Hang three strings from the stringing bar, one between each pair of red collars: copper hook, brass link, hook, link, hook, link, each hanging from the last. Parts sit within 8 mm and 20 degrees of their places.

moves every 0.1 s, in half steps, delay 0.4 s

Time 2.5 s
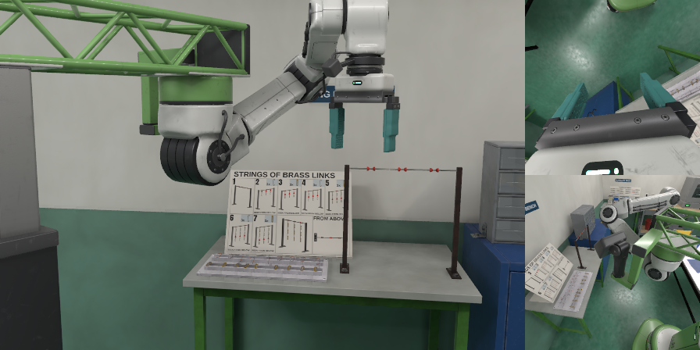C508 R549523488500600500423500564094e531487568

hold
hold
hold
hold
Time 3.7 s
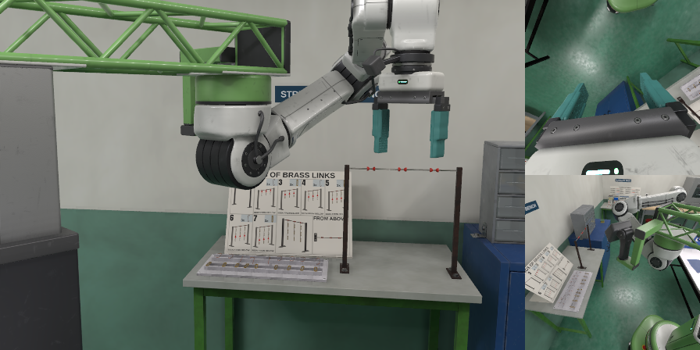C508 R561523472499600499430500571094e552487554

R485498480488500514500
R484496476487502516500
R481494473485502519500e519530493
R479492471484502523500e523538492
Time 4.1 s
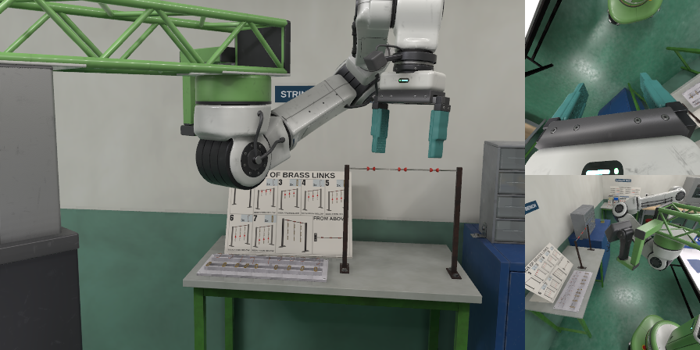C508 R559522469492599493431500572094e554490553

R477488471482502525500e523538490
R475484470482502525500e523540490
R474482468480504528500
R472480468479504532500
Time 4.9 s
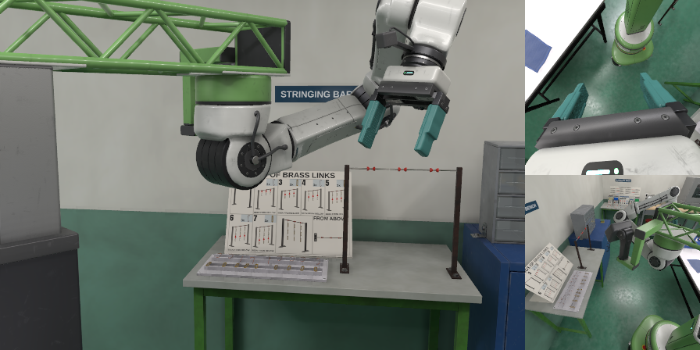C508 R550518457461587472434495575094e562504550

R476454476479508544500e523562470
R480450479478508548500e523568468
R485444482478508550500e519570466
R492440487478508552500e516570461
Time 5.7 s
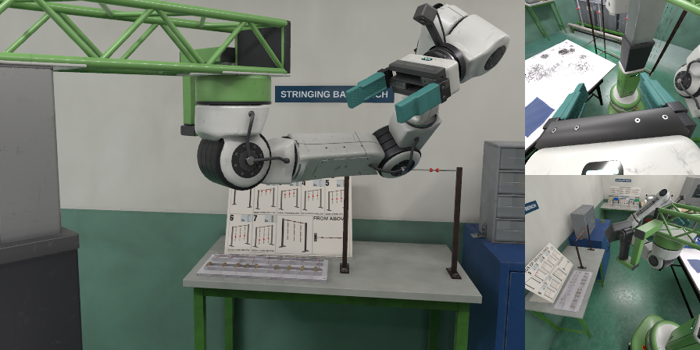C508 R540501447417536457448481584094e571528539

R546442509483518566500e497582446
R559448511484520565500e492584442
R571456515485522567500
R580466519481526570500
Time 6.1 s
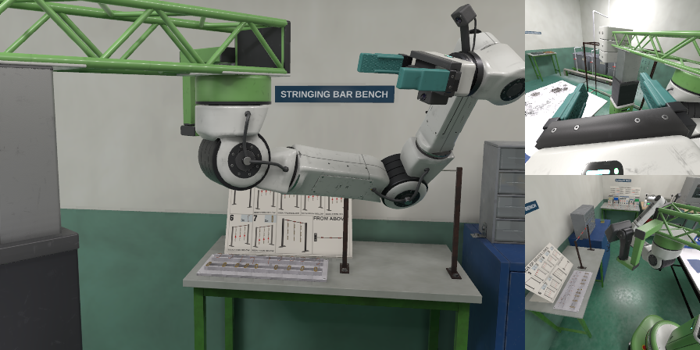C508 R543488446407492463466474591094e573543530

R585474526477530569500e472586430
R583480539470536566500e466584418
R567480560460536555500e466572414
R534478582449532537500e470554416
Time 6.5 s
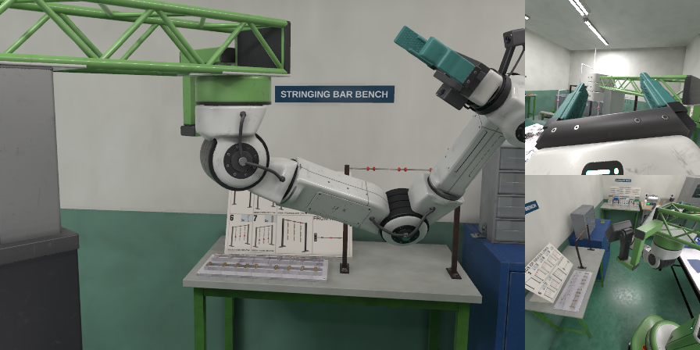C508 R557477449418446480493475597094e572560519

R497478604442526520500e478534418
R469484617438518506500e483518424
R456494625435512501500e486508427
R450506628435510499500e486502429
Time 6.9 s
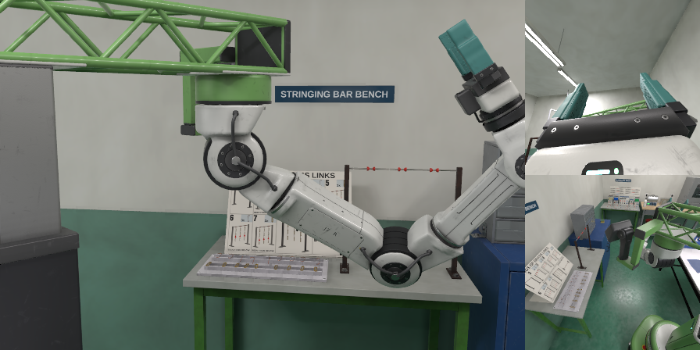C508 R572473459448416514524502597094e566576503

R452524628435510497500e487498431
R456536623438510492500e489492433
R458540616445510485500e492484437
R457542610453508475500e498474441
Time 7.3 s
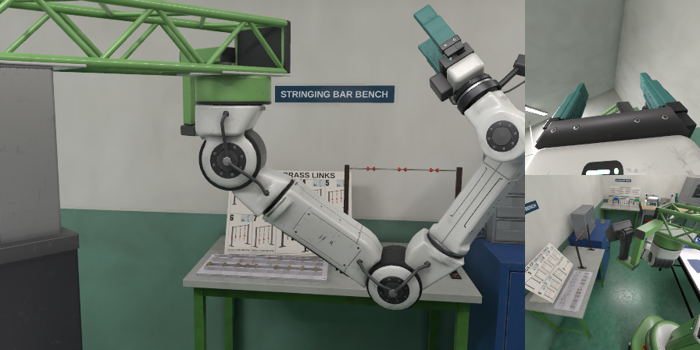C508 R566470483457429555534544583094e562581488

R454538603461506462500e507460446
R453536597471502446500e514446449
R452530589481494436500e521432454
R454526579491488435500e522430460
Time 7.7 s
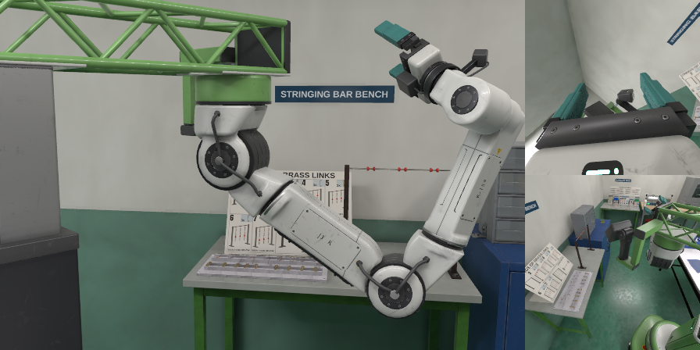C508 R558477508458460582544570556094e559580474

R457526568497484436500e521428466
R461526561500480439500e520428472
R467530556503478445500e514428471
R472534549504476449500e509430470
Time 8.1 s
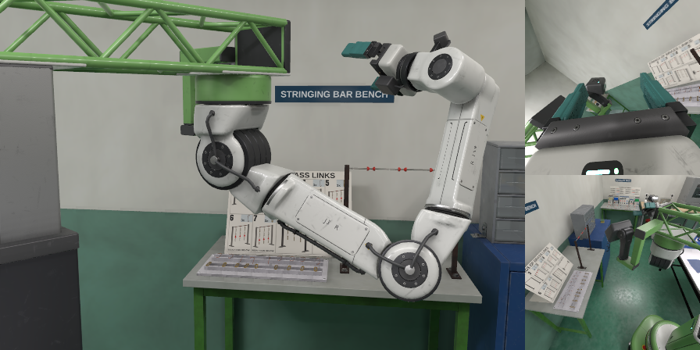C508 R549484528449493586569557545094e561570464

R475540545506474450500e508428474
R478544540506474452500e507430479
R482546535507472458500e502430477
R483548531508472462500e501432482
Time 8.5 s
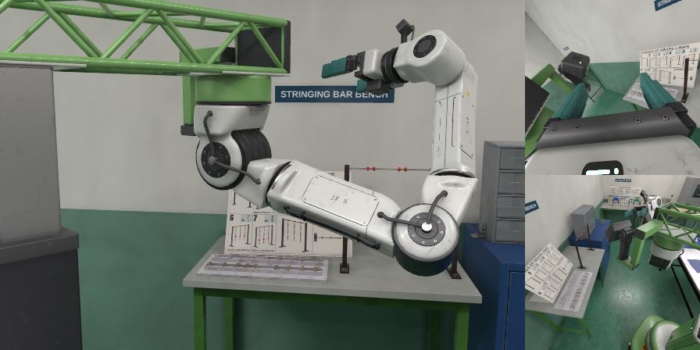C508 R542491541439517578579524556094e565555458

R483548531511472468500e500432486
R481546534514472473500e498434488
R478540538519472481500e499440496
R471530547527476490500e503450504
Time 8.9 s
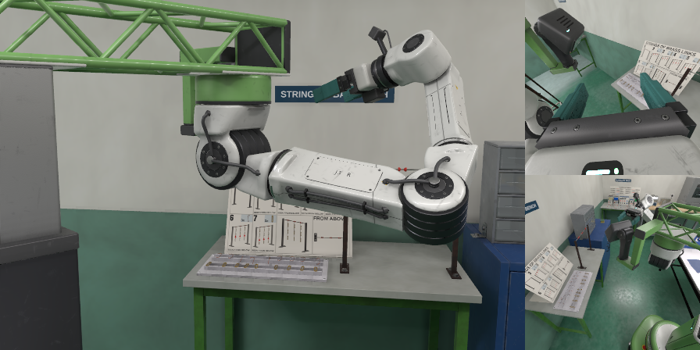C508 R537500549433535566569497572094e567540453

R462516565533482501500e509458515
R455504581536490510500e513462530
R455498593534500519500e521484539
R459492596528510522500e522492549
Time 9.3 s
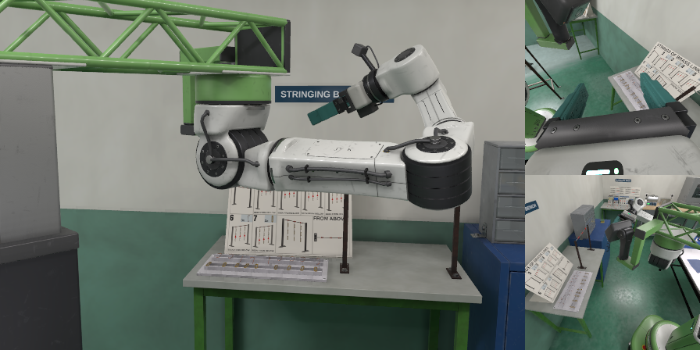C508 R533509557427540556551477583094e567527451

R467498595520516523500e523500551
R475506591510522523500e521504551
R481518590502524522500e521508553
R484530588495526519500e519510556
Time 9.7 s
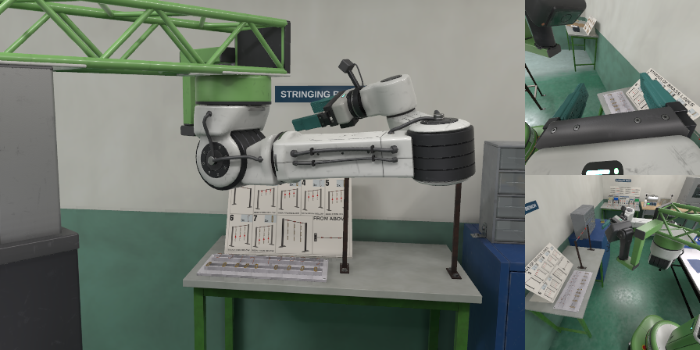C508 R524510574422519559549461578094e570520457

R489542583488528514500e517510554
R495550578482530511500e515508552
R498558573477530510500e513514555
R499564567473528509500
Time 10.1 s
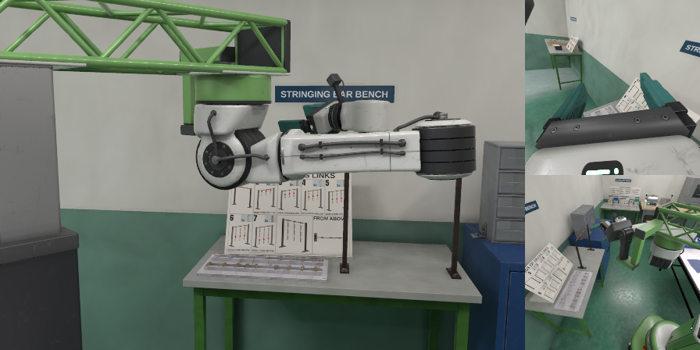C508 R519513594429504571566466567094e575520468

R500566561471526507500
R501568557466526506500e508512561
R502568550466526506500
R499570541464524504500e506514560
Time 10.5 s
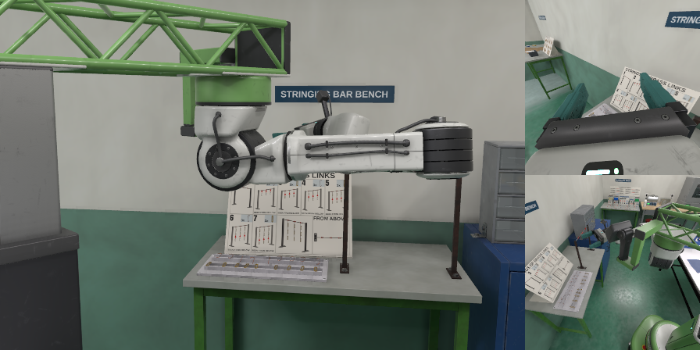C508 R518525610445510583580480556094e578522480

R500568536464524504500e504510562
R497568529464522502500
R497570521464522500500
R494568511465520500500e497522557
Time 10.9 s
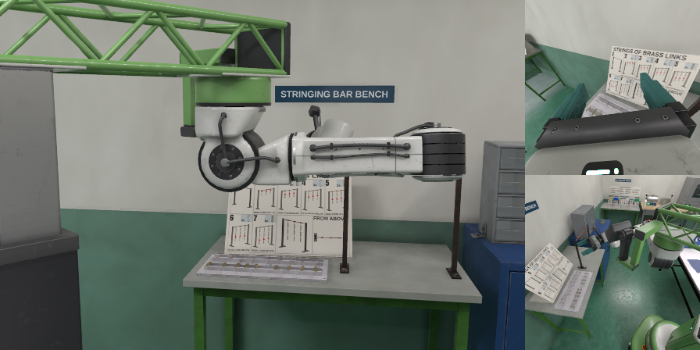C508 R519540621459528587590496544094e580525492

R490566504465518498500e495538556
R489564498465516496500e493524554
R490560491466514493500e491508554
R490558487466514493500e490510550
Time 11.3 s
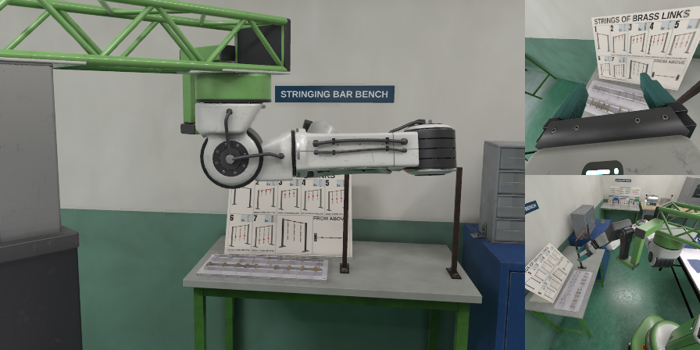C508 R519555627472550582596506528094e580524505

R489556484466512491500e488514551
R489550482468510491500e486510551
R492544479470508491500e485508547
R494540477470506489500e487506543
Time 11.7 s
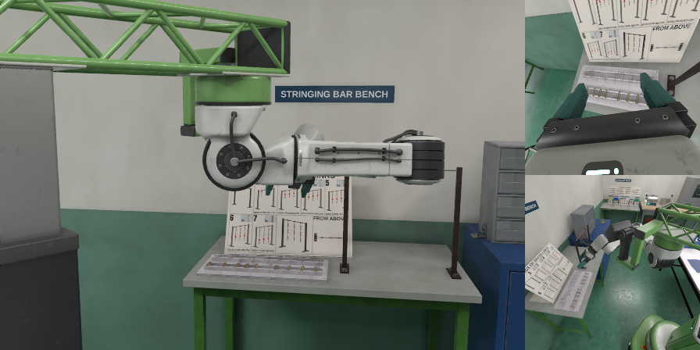C508 R517569626483570570598509516094e579530516

R496534478470506489500e486508541
R497530480472504490500e485506541
R499526480474504490500e484506539
R501520484474502490500e484506537
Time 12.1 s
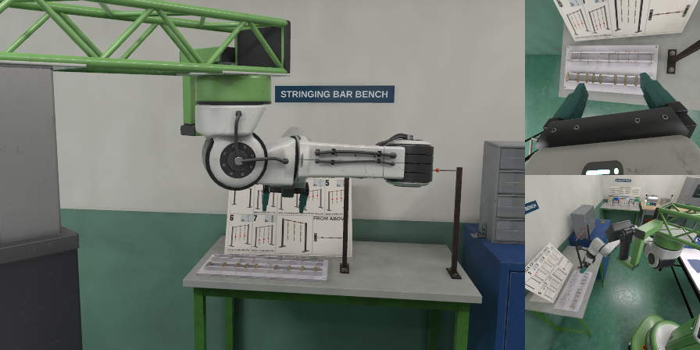C508 R515579622492585553600505507094e576533526

R500516486474500492500e484510535
R502512489475500494500e482508535
R503508493477500494500e483508533
R502502498479498497500e483506531
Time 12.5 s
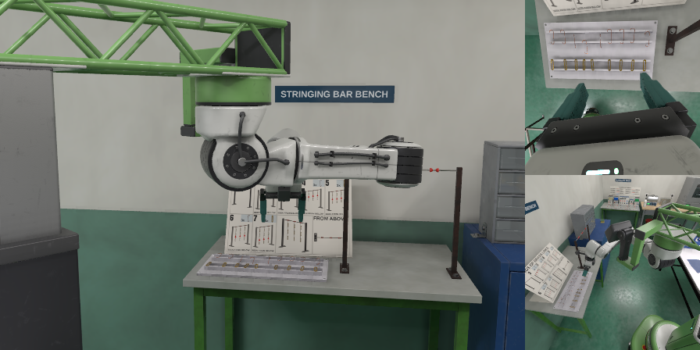C508 R514585618500594535600499503094e573534534

R502500498482498499500
R502498500484498501500e489500520
R500496502486498502500
R498496502488498504500
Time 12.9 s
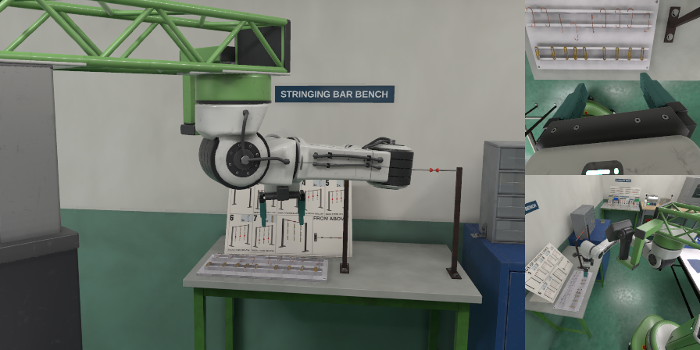C508 R515588616504598518600495504094e570536541

R500496502490498504500e494502511
R500498500492498501500
R500498500494498501500
R498496500496498501500
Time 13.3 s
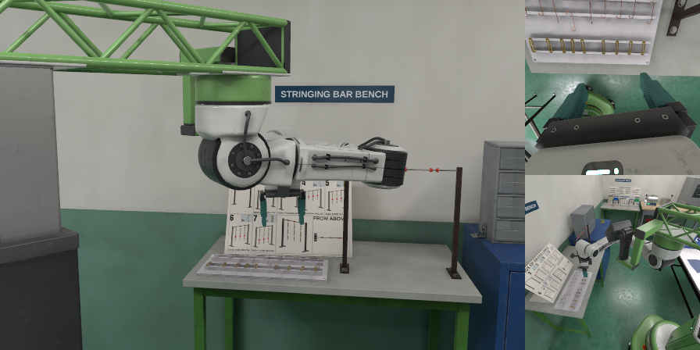C508 R515587616502600506600497506094e568537545

R500498500496500503500e495508505
R500498500
hold
hold
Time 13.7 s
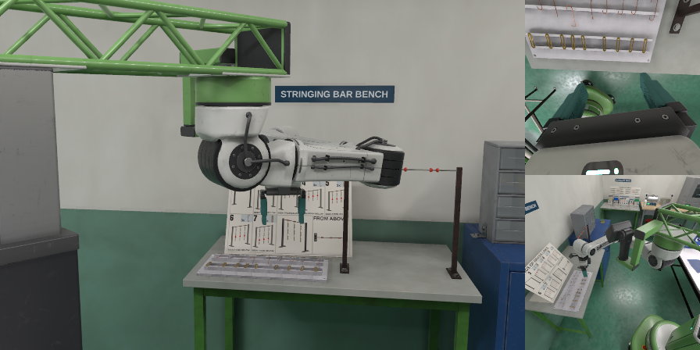C508 R515587616501600501600499508094e566537547

R503512516500498500460
R506526534500498500460
R506542550500496498460
R510550559500492498500
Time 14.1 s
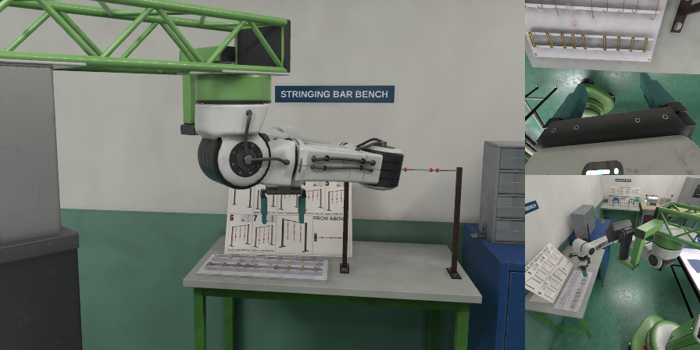C508 R515587616500600500600500508094e566538548

R512560571502488500500
R513568579502486500460
R511572577502486500460
R510570571502488500460
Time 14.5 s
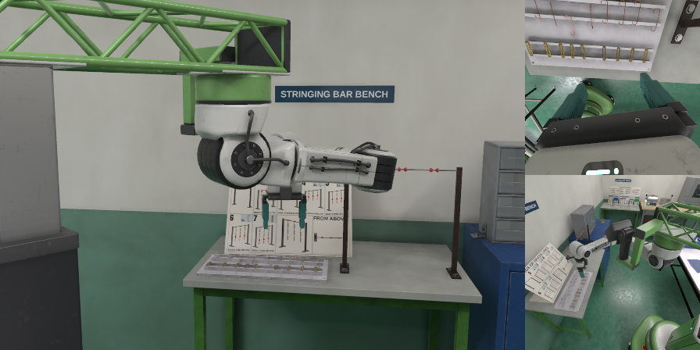C508 R516593624500600499599500510092e563540551

R510562559502492498460e458518537
R508554547502494498460e464516528
R505542532e473514521
R503532518e484512511
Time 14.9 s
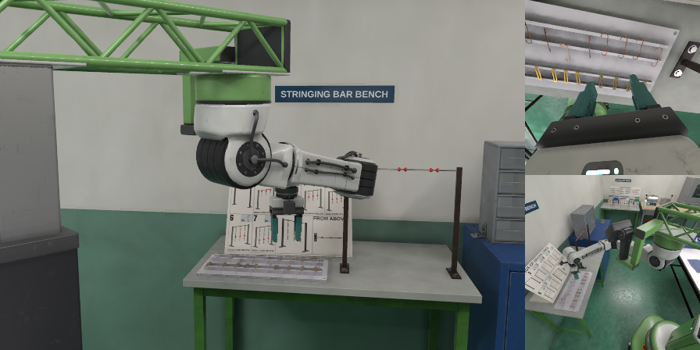C508 R519607640500600499598500520056e555545561

R501516508
hold
hold
R500500500
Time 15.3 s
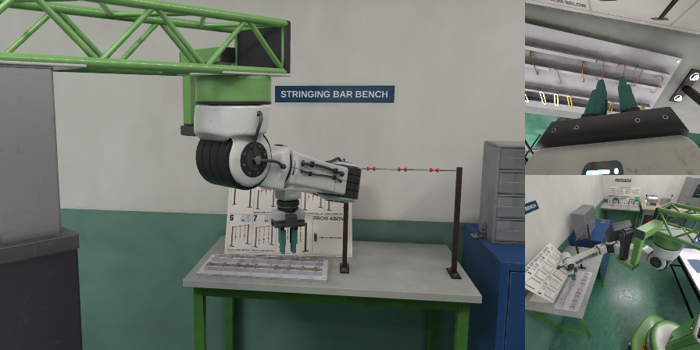C508 R520618649501600499597499523020e547549567

hold
R500500500500500500489
hold
hold
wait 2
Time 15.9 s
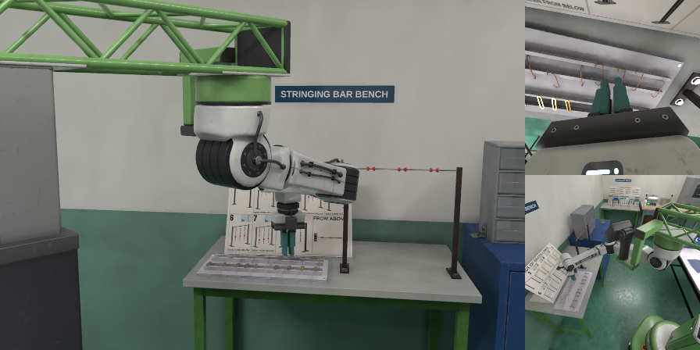C508 R520620649501600500597499523011e546550568

hold
R500504502
R501510504500500502500
R499514504
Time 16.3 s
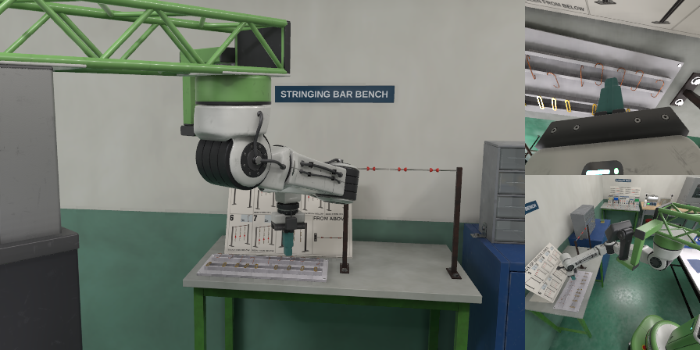C508 R520620649501600500597499523000e546550568

R499514504
R499512504
R498510502
R498506498
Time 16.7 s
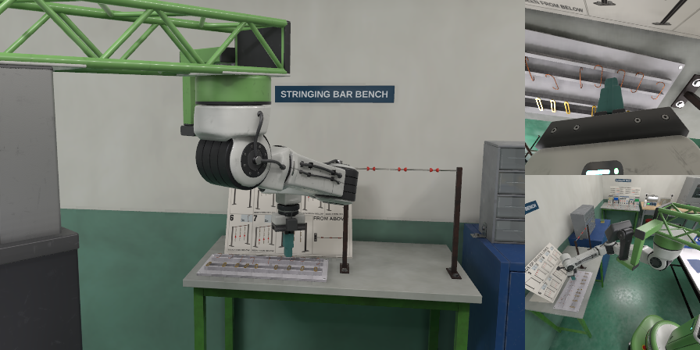C508 R520621650500600500597500523000e545551568

R499502496
R498502488
R496502476
R498500474
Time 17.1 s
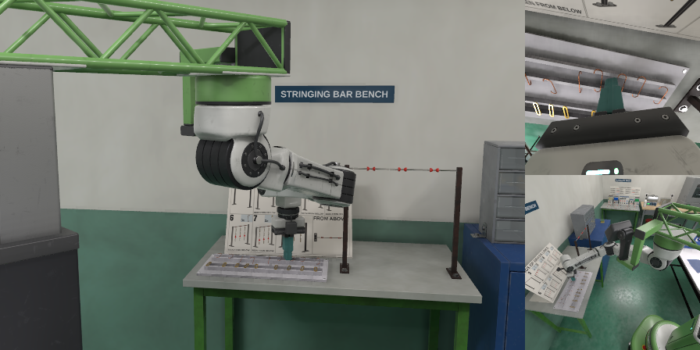C508 R520624651500600500597500523000e544552569

R499496484
R499490494
R500482498
R503484495500510500510
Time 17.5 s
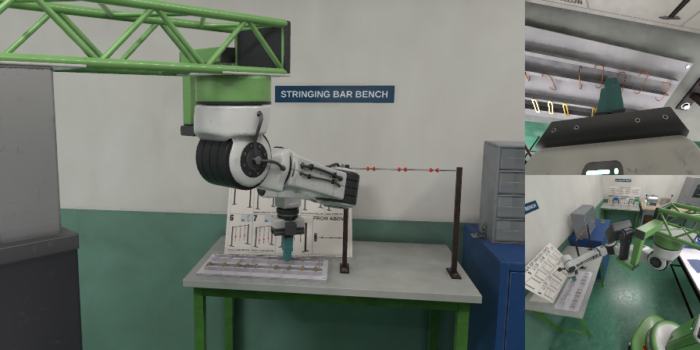C508 R520623648500600500597500523000e546553567

R507490491504524501500
R512498486506532501500
R512500486506536501500e520508476
R512500486506536501500e520506476
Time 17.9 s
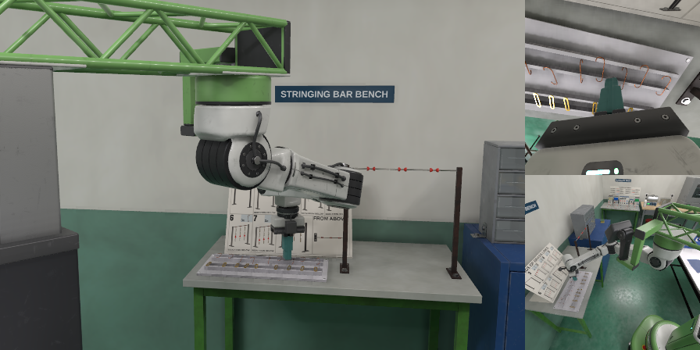C508 R520621646500600500597500523000e548552565

R514500486506536499500
R510500488506528499500
R505500493504514499500
hold
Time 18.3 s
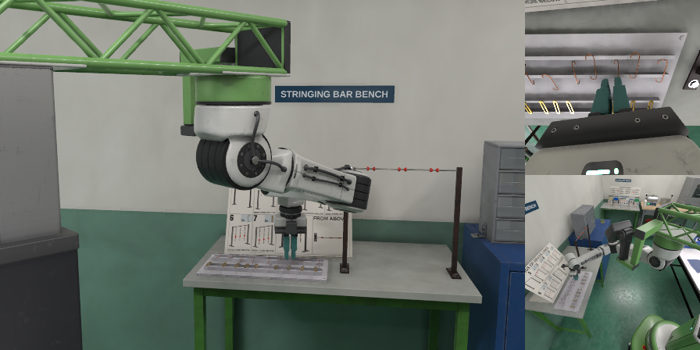C508 R522621644500600504600500499010e551554561

R500500500
hold
hold
R500502498499498504500
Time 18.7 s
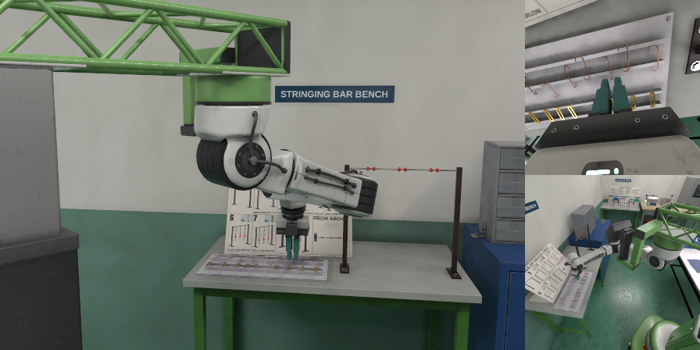C508 R524621641501600508599500483010e554556557

R502504498499496506500
R502506498499496508500
R500506498499494508500
R500506500501494506500
R500504500501496506500
R500504500499496506500
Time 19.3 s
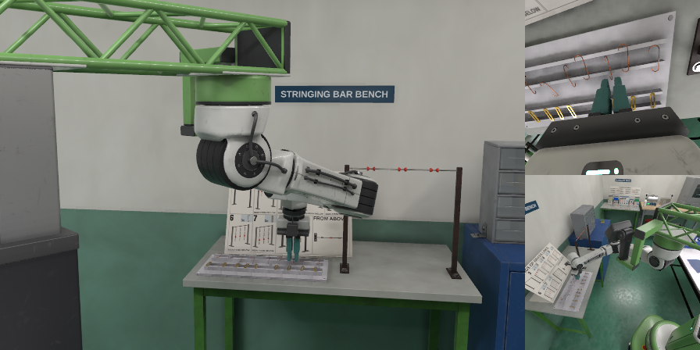C508 R524621641499600507599502484010e554556557

R500506500499498506500
R498508500
R498508500
R498508500500498500500
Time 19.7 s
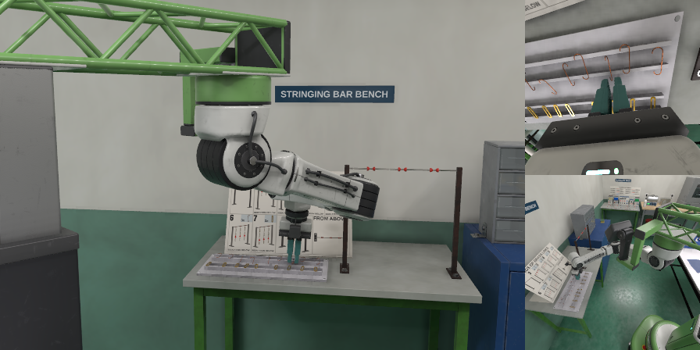C508 R524623641494600507599507488010e555557556

R500506500
R500504500
hold
hold
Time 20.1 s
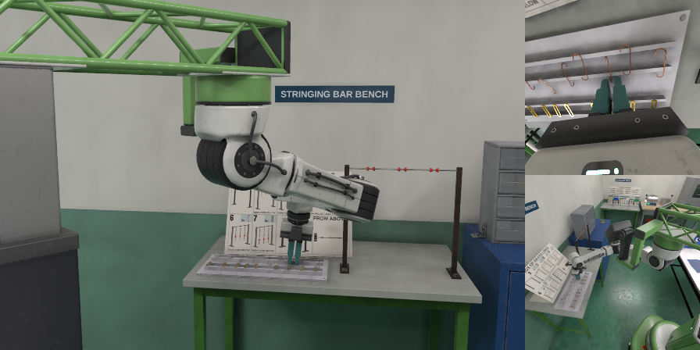C508 R524624641491599507599510489010e554558555

R500498500500500500490
hold
hold
hold
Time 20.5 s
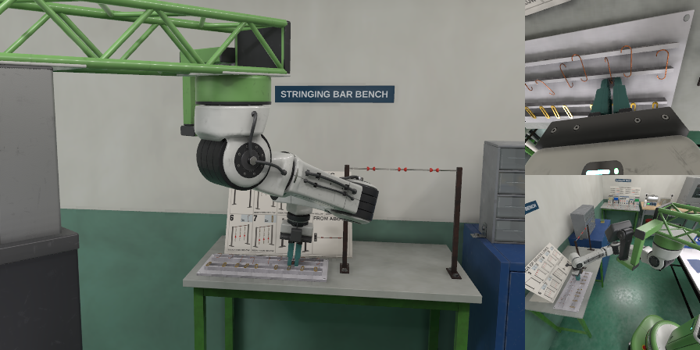C508 R524625641491599507599510490010e554559556

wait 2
R500498498
R502486498
R505472495
R512456488502502500500
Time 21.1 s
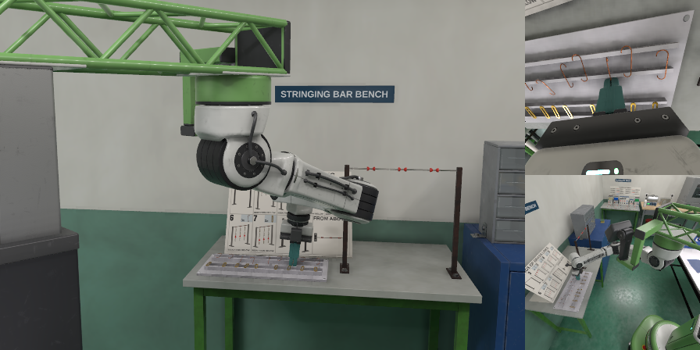C508 R524625641491599506599510490001e554559556

R521448478506504499500
R537438467514510498500
R550436459519516495500e554484424
R562438455525520494500
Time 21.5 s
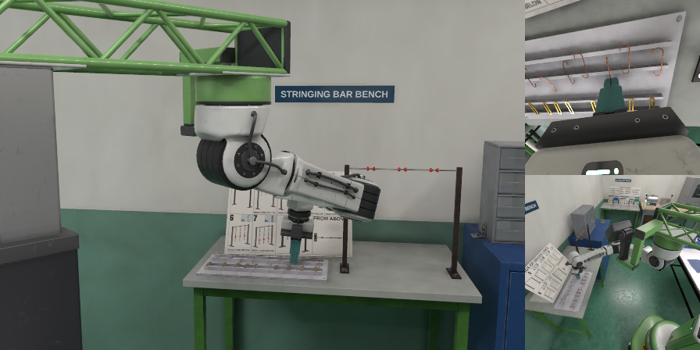C508 R524622641491599507599510490000e555558555

R566442459527522491500
R569446464529522491500
R570450468531520489500
R570456472532518487500
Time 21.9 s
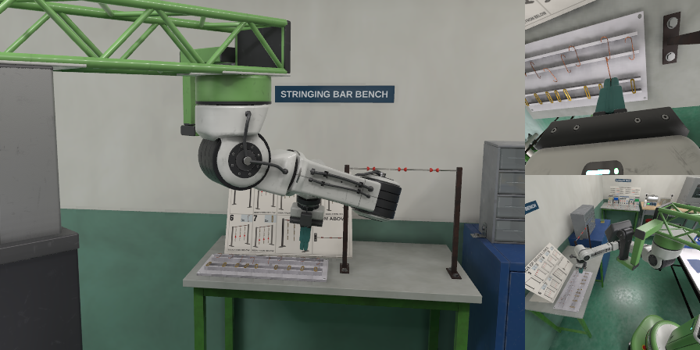C508 R533609633495598519598509482000e564555544

R569458476532518485500
R570458480532514485500
R572456482532512485500
R576458483534508482500
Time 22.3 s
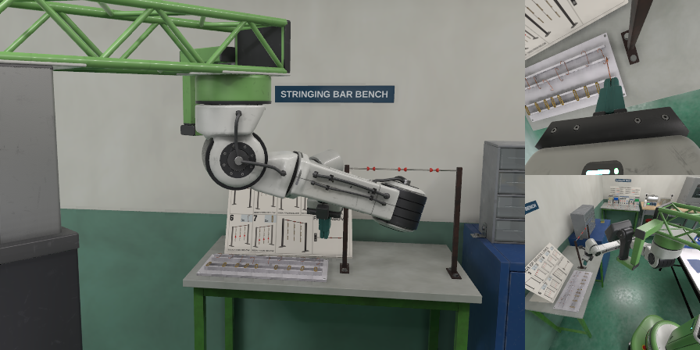C508 R548597626506591540595507469000e572555525

R577458485536504482500
R577458487536500482500
R579460489534496482500
R582460491534492484500
